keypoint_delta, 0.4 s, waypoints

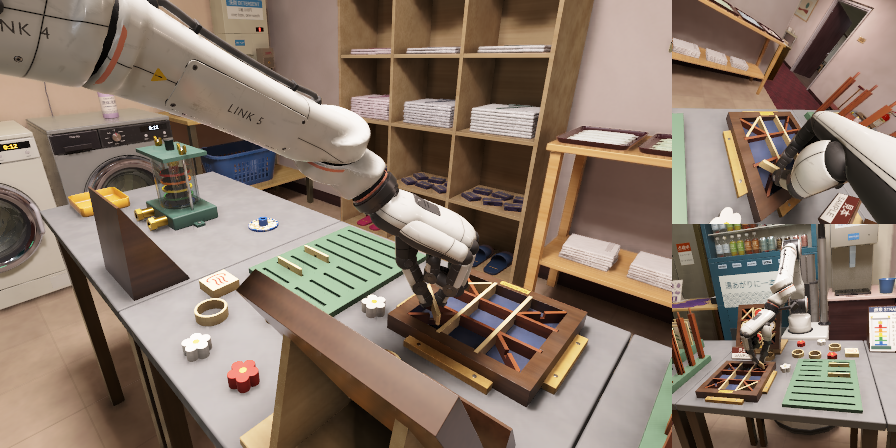R 145 354 520, 8 100 5, 99 -7 -9, 0, tips 22 55 176, 24 78 178, 9 64 89, -14 61 80, -31 59 72. Base. Camera 416, -1 40 92, 100 2 0

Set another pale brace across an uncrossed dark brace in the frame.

R496504499505499504505499503t502510497i501490497m500500500r500500500l501500500 B500500500
